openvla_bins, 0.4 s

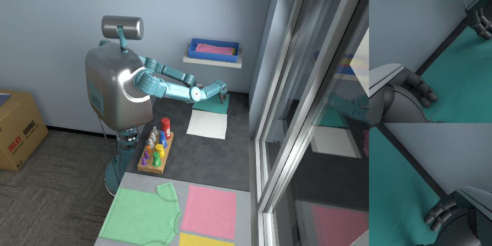R 286 -168 1925, 15 76 63, 34 -64 69, 36, tips 15 22 124, 22 75 126, 4 71 126. L 112 -204 1957, 10 77 63, -49 59 -65, 35, tips 15 -22 125, 21 -71 125, 4 -72 126. Base. Camera 1193, 2 -73 -68

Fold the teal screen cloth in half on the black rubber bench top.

126 131 124 128 128 128 89 128 128 128 128 126 128 128 128 128 127 131 125 128 128 128 88 128 128 128 128 128 128 128 129 127 128 128 128
